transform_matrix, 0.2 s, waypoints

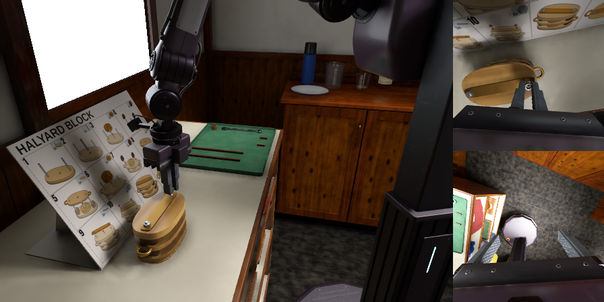R 457 -165 1242, 0 0 -100, 0 -100 0, 110. L -14 623 967, 0 0 -100, 75 -66 0, 12. Base. Camera -689 613 1371, 89 -16 -42, -18 -98 0
right matrix: 1.000 -0.001 -0.002 0.457 -0.001 -1.000 -0.001 -0.165 -0.002 0.001 -1.000 1.242; gripper: 0.110
left matrix: 0.659 0.752 0.001 -0.014 0.752 -0.659 -0.002 0.623 -0.001 0.002 -1.000 0.967; gripper: 0.012
base: 0.000 0.000 0.000

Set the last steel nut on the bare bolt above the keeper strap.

right matrix: 1.000 -0.001 -0.001 0.457 -0.001 -1.000 0.000 -0.165 -0.001 0.000 -1.000 1.242
left matrix: 0.661 0.750 0.000 -0.014 0.750 -0.661 0.002 0.623 0.002 -0.001 -1.000 0.963; gripper: 0.000
